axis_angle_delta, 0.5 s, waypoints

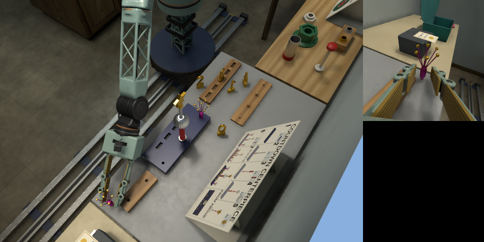R 593 -1153 50, 29 -80 -52, -94 -34 0, 44. Base. Camera 980 -1179 1077, -32 36 -87, 79 61 -4

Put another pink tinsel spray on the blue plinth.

position: 0.2 -0.6 -0.4; rotation: -0.83 -0.48 0.30 0.4
base: 0.0 0.0 0.0
